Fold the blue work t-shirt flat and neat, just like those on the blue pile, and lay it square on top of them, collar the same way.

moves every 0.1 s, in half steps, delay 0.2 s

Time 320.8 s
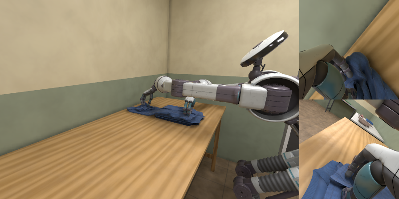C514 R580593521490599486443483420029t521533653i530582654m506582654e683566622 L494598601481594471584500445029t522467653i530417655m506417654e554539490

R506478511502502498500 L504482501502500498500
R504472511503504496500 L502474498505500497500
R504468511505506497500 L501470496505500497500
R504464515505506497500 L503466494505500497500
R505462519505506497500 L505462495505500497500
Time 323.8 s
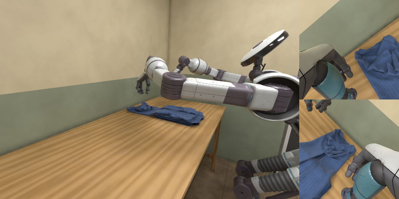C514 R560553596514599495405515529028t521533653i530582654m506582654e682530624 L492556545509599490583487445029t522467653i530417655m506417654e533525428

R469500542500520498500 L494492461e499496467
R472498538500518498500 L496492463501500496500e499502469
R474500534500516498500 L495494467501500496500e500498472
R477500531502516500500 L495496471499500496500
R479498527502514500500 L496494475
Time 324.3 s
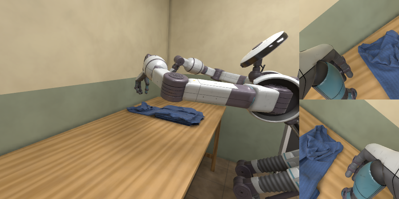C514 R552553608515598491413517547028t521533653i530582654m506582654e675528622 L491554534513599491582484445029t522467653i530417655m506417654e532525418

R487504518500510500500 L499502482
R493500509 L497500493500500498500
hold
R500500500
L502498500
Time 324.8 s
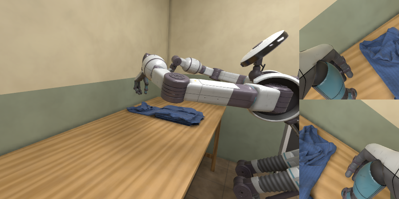C514 R548553613514598490418517555028t521533653i530582654m506582654e671527621 L490553530515598490582482445029t522467653i530417655m506417654e533525413

hold
hold
L500500498
hold
hold
hold
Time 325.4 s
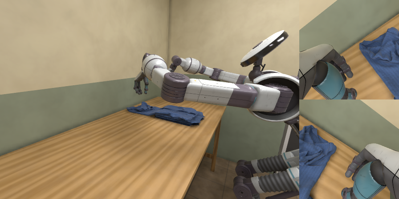C514 R548553613514599490418517554028t521533653i530582654m506582654e671527621 L490553530515598490582482445029t522467653i530417655m506417654e533525414

Rt504501500i500504501m500501500
Rt530513498i501523502m500514504
Rt556537484i504562491m499551504
Rt557559465i506575476m500577492
Rt529570449i506560468m501581471
Rt493561452i504533475m501553469
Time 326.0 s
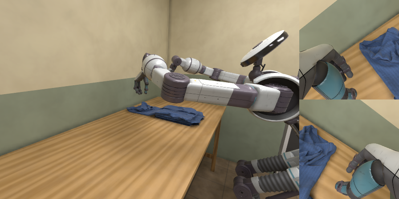C514 R548553613514599490418517554040t555547651i531612656m505604660e671527621 L490553530515598490582482445029t522467653i530417655m506417654e533525413

Rt488533472i502514487m501525480
Rt491512490i501501499m500502499
Rt497497505i501490509m500476518
Rt492488516i502482515m501406523
Rt482479521i502470521m501373475
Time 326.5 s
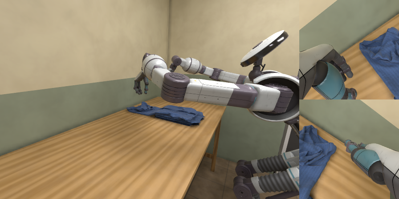C514 R548553613514599490418517555035t578625592i537674623m506686630e671527621 L490553530515598490582482445029t522467653i530417655m506417654e533525413

Rt472477516i502476515m501403431
Rt477484511m501461436
Rt488491504i500492504
Rt497497500i500495503m500500492
Rt499498500m500501494
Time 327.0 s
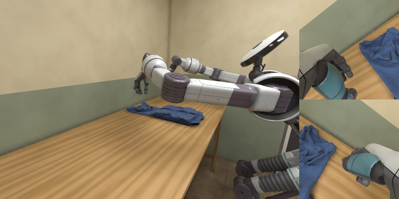C514 R548553613514599490418517554000t549600617i540641647m507550591e671527621 L490553530515598490582482445029t522467653i530417655m506417654e533525413

R494502499t499498499
R481506493
R468510487502500500500
R458514483502500502500
R451518480502500502500
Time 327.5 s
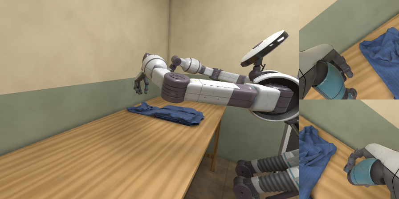C514 R546553612514599490418517554000t545596617i540636650m508550580e669527620 L490553530515598490582482445029t522467653i530417655m506417654e533525413

R446522481502500502500
R443526477503500505500e456504481
R439532474e457506479
R437534474503500505500e453510476
R436538472e448514471
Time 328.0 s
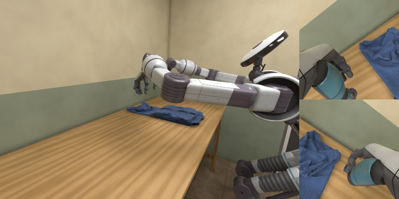C514 R533559607512599492418515555000t545595617i540636650m508550580e658528615 L490553530515598490582482445029t522467653i530417655m506417654e533525413

R436542470503500505500e450516472
R436546470503500505500e450520470
R438550468503500505500e454524470
R440548468503500505500e454522468
R443554467503500505500e455526466
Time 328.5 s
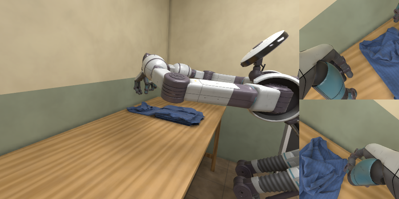C514 R515570599510599494417512555000t545595617i540636650m508550580e644532607 L490553529515598490582482445029t522467653i530417655m506417654e533525413

R441556466503500507500e457524467
R445558465
R452560468501500504500
R461558476503500505500
R476558484 L500500500
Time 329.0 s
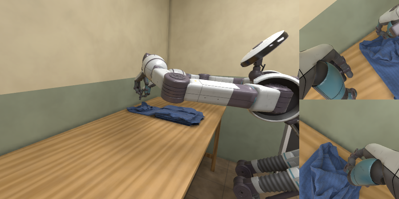C514 R499584590507600496417508555000t545595617i540636650m508550580e631539598 L490553529515598490582482445029t522467653i530417655m506417654e533525413

R489556492
R494552497e499524496
R498548498e500520498
R498540498e500516498
R500530500
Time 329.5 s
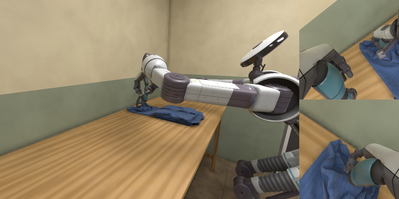C514 R493599586505600497417506555000t545595617i540636650m508550580e626546593 L490553530515598490582482445029t522467653i530417655m506417654e533525413

R500514500
hold
R500500500
hold
hold
hold
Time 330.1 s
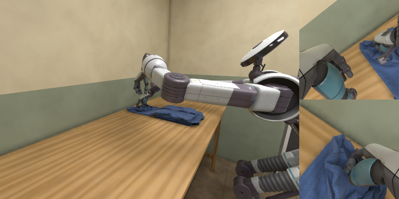C514 R492606586505600497417505555000t545595617i540636650m508550580e626549593 L490553530515598490582482445029t522467653i530417655m506417654e533525413

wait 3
R500500502
R499500506
R498500510
R496500512
R496500512
R498500510500498500500
R498500510
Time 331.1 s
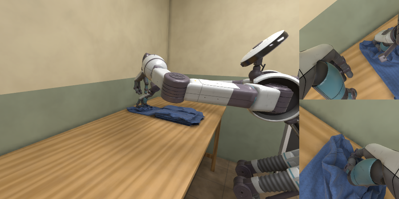C514 R492606588505600497417505555000t545595617i540636650m508550580e626549592 L490553530515598490582482445029t522467653i530417655m506417654e533525413

R498500512
R496498512
R496498512
R498500512
R498500512
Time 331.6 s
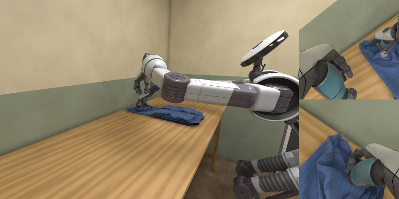C514 R491606591505600497416505555000t545595617i540636650m508550580e625550592 L490553530515598490582482445029t522467653i530417655m506417654e533525413

R498500512
R498500512500500502500
R498500512
R498500512
R498498510
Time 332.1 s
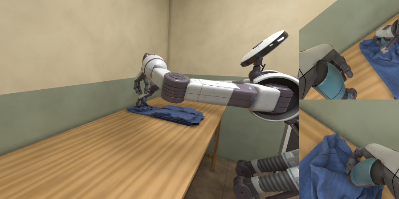C514 R491606594504600497416505555000t545595617i540636650m508550580e625550592 L490553530515598490582482445029t522467653i530417655m506417654e533525413

R498500510
R498500512
R500500512
R500500512
R500500512
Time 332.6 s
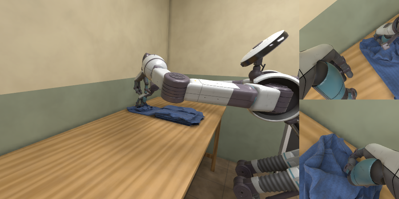C514 R490606597504600497416505555000t545595617i540636650m508550580e625550592 L490553530515598490582482445029t522467653i530417655m506417654e533525413

R498500510
R498500510
R500500510
R500500512
R500500512
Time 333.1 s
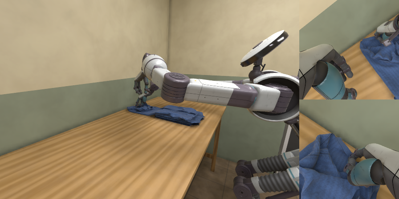C514 R490606600504600497416505555000t545595617i540636650m508550580e625550592 L490553530515598490582482445029t522467653i530417655m506417654e533525413

R500500510
R500500512
R500500512
R500500512
R500500512e498490502
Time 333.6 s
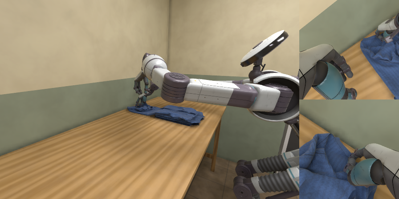C514 R490606603504600497416505555000t545595617i540636650m508550580e625550592 L490553530515598490582482445029t522467653i530417655m506417654e533525413

R498500512e498492500
R498500510
R498500510
R500500512
R500500512
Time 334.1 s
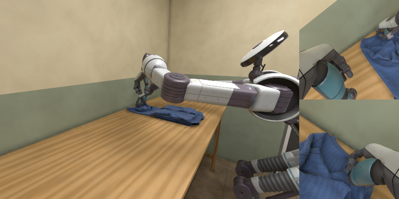C514 R490606606504600497416505555000t545595617i540636650m508550580e625549592 L490553530515598490582482445029t522467653i530417655m506417654e533525413

R498502512
R498500510
R498500510
R498500512
R498500512
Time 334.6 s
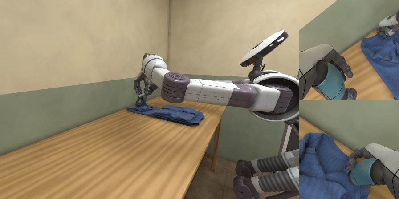C514 R490606610504600497416505555000t545595617i540636650m508550580e625549591 L490553530515598490582482445029t522467653i530417655m506417654e533525413

R498500512
R498500512
R498500510
R498500510
R498500512
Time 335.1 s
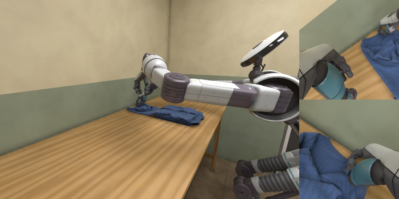C514 R489606613504600497416505555000t545595617i540636650m508550580e624549590 L490553530515598490582482445029t522467653i530417655m506417654e533525413

R498500512
R498500512
R498500512
R496498512
R497498508
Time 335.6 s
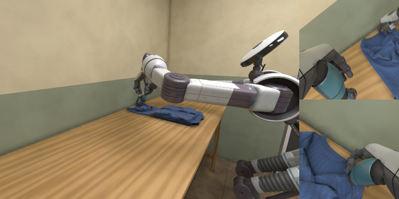C514 R489606616504600497416505555000t545595617i540636650m508550580e623549589 L490553530515598490582482445029t522467653i530417655m506417654e533525413

R499500504
hold
hold
hold
R500488500
R500474500
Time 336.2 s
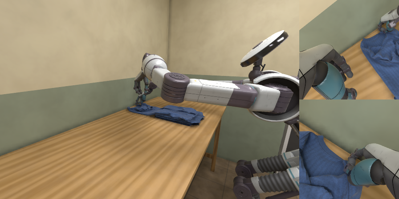C514 R488606618504600497416505555000t545595617i540636650m508550580e622549588 L490553530515598490582482445029t522467653i530417655m506417654e533525413

R502462502
R504460503500500498500
R505456505
R509454506e507472509
R517454507e515474519
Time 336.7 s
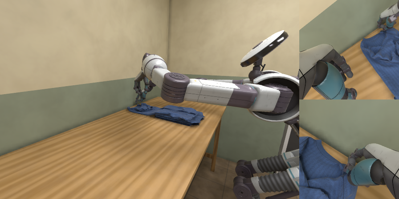C514 R489599618504600497416505555000t545595617i540636650m508550580e622546589 L490553530515598490582482445029t522467653i530417655m506417654e533525413

R525454510e522476526
R530458513
R534462514
R538468514
R538472514498502500500
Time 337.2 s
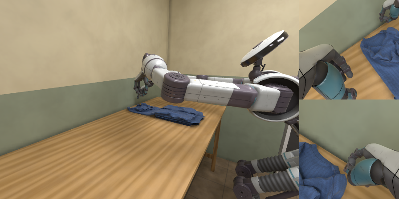C514 R494586620504600498416505555000t545595617i540636650m508550580e627539595 L490553530515598490582482445029t522467653i530417655m506417654e533525413

R534478514
R525484510
R514492504
hold
R500502500
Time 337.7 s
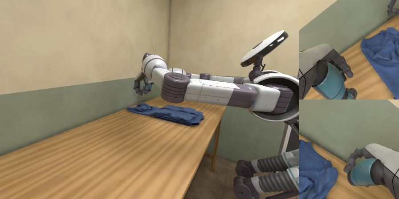C514 R503579624504600497417505555000t545595617i540636650m508550580e636537603 L490553530515598490582482445029t522467653i530417655m506417654e533525413

hold
hold
hold
R496504487
R492510472
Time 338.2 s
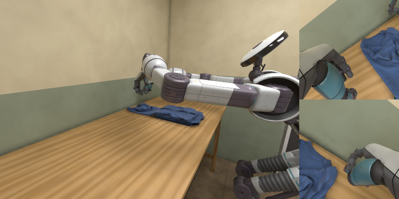C514 R504579624505600497417506555000t545595617i540636650m508550580e637537603 L490553530515598490582482445029t522467653i530417655m506417654e533525413

R488516462e493500495
R487522457
R485526453500498500500
R485534453
R484540459
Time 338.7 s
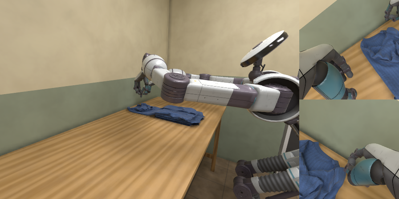C514 R501583615505600497417505555000t545595617i540636650m508550580e635538602 L490553529515598490582482445029t522467653i530417655m506417654e533525413

R485544467
R490548474
R491548480
R492548487e495516493
R493548491
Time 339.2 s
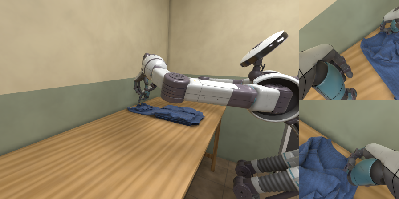C514 R497595606505600497416506555000t545595617i540636650m508550580e632544599 L490553530515598490582482445029t522467653i530417655m506417654e533525413

R497540493
R499532496
R500518500
hold
hold
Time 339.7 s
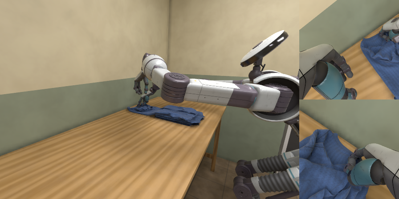C514 R496605604505600497416506555000t545595617i540636650m508550580e631549597 L490553530515598490582482445029t522467653i530417655m506417654e533525413

hold
R499500506
R496500512
R496500515
R495500519
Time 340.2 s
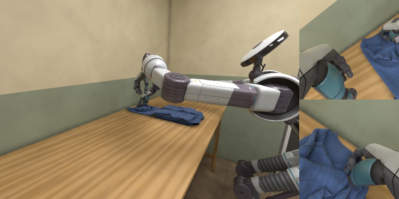C514 R496606605505600497416506555000t545595617i540636650m508550580e631550597 L490553529515598490582482445029t522467653i530417655m506417654e533525413

R496500524502500500500
R496500524
R494498525
R494500527
R495500530
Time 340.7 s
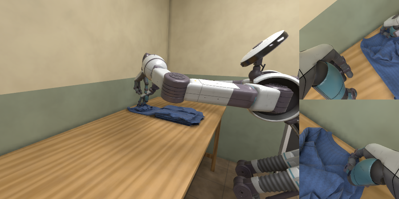C514 R495606610505600497416505555000t545595617i540636650m508550580e630550596 L490553530515598490582482445029t522467653i530417655m506417654e533525413

R495500532
R495498532
R497500530
R498500528
R498500526
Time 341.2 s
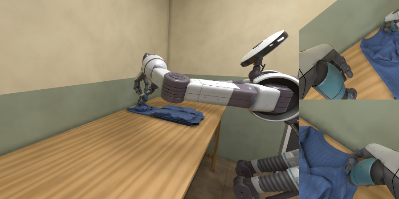C514 R493605619505600497416505555000t545595617i540636650m508550580e627550594 L490553530515598490582482445029t522467653i530417655m506417654e533525413

R496500524
R497500522
R497500518
R500498514
R502488511
